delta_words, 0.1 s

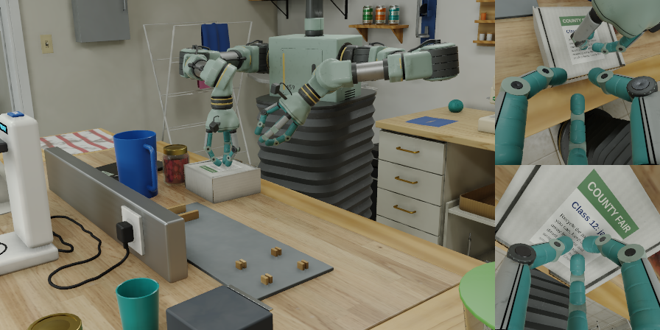R -78 423 1520, 0 100 -1, -74 0 67, 14, tips 0 -15 147, 13 8 146, -13 8 147. L 36 353 1500, -74 67 2, -54 -61 59, 29, tips 0 22 147, 19 -11 147, -19 -11 146. Base. Camera 508, -1 28 96, 100 3 0

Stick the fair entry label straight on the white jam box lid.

R down 8 away 1 tipaway 0 open 1t500499500i501500500m500500500 L right 6 up 4 near 4 tipaway 0 open 1t500500500i500500500m500500500 B500500500
